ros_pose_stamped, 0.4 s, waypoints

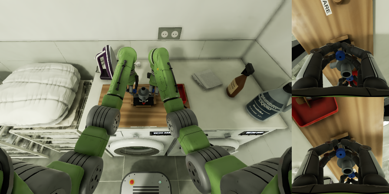R 595 -59 126, 0 0 -100, -95 33 0, 5, tips 18 -12 145, 18 8 143, -18 20 147, -18 -19 147. L 602 87 127, 0 0 -100, 95 -33 0, 0, tips 18 8 143, 18 -5 142, -18 -19 146, -18 19 146. Base. Head 0 54. Camera 108 0 746, 58 0 -82, 0 -100 0
right_pose: {position: {x: 0.5946, y: -0.0588, z: 0.1264}, orientation: {x: -0.581, y: 0.814, z: -0.001, w: 0.001}}
right_gripper: {position: 0.0046}
right_thumb: {thumb_x: 0.0184, thumb_y: -0.0123, thumb_z: 0.1447}
right_index: {index_x: 0.0184, index_y: 0.0083, index_z: 0.1434}
right_middle: {middle_x: -0.0184, middle_y: 0.0200, middle_z: 0.1466}
right_ring: {ring_x: -0.0184, ring_y: -0.0191, ring_z: 0.1465}
left_pose: {position: {x: 0.6023, y: 0.0869, z: 0.1266}, orientation: {x: -0.814, y: -0.581, z: 0.000, w: 0.001}}
left_gripper: {position: 0.0000}
left_thumb: {thumb_x: 0.0184, thumb_y: 0.0080, thumb_z: 0.1431}
left_index: {index_x: 0.0184, index_y: -0.0050, index_z: 0.1418}
left_middle: {middle_x: -0.0184, middle_y: -0.0186, middle_z: 0.1457}
left_ring: {ring_x: -0.0184, ring_y: 0.0194, ring_z: 0.1462}
base: {forward: 0.0000, left: 0.0000, turn_left: 0.000}
head: {pan: -0.001, tilt: 0.950}

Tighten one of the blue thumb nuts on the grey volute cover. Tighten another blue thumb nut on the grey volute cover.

right_pose: {position: {x: 0.5936, y: -0.0582, z: 0.1253}, orientation: {x: -0.547, y: 0.837, z: 0.000, w: 0.001}}
right_gripper: {position: 0.0280}
right_thumb: {thumb_x: 0.0184, thumb_y: -0.0228, thumb_z: 0.1463}
right_index: {index_x: 0.0184, index_y: 0.0227, index_z: 0.1468}
right_middle: {middle_x: -0.0184, middle_y: 0.0225, middle_z: 0.1464}
right_ring: {ring_x: -0.0184, ring_y: -0.0227, ring_z: 0.1464}
left_pose: {position: {x: 0.6038, y: 0.0860, z: 0.1259}, orientation: {x: -0.839, y: -0.544, z: 0.001, w: 0.001}}
left_gripper: {position: 0.0277}
left_thumb: {thumb_x: 0.0184, thumb_y: 0.0227, thumb_z: 0.1464}
left_index: {index_x: 0.0184, index_y: -0.0226, index_z: 0.1462}
left_middle: {middle_x: -0.0184, middle_y: -0.0229, middle_z: 0.1462}
left_ring: {ring_x: -0.0184, ring_y: 0.0227, ring_z: 0.1463}
base: {forward: -0.0001, left: 0.0001, turn_left: 0.000}
